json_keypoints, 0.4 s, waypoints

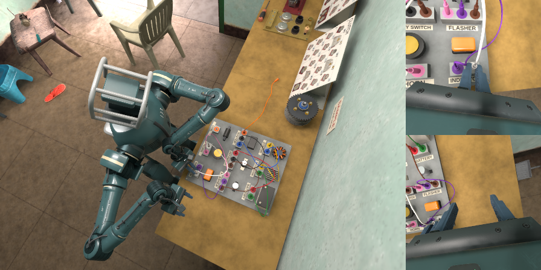R 365 -255 172, 42 -1 -91, -1 -100 1, 70. L 314 -83 66, 56 -16 -81, -27 -96 0, 10. Base. Camera 555 -267 1231, -22 30 -93, 91 39 -9
{"right": {"points": [314.4, -252.8, 281.3, 365.4, -209.5, 171.9, 364.3, -299.8, 172.9]}, "left": {"points": [246.5, -64.6, 163.9, 309.9, -97.5, 66.3, 317.9, -69.1, 66.4]}, "base": [0.0, 0.0, 0.000]}

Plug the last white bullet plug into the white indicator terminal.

{"right": {"points": [314.0, -252.4, 281.2, 365.0, -209.0, 171.9, 363.9, -299.3, 172.8]}, "left": {"points": [245.8, -64.6, 147.8, 311.0, -93.0, 50.6, 316.4, -73.6, 50.7]}, "base": [-0.8, 0.8, 0.000]}
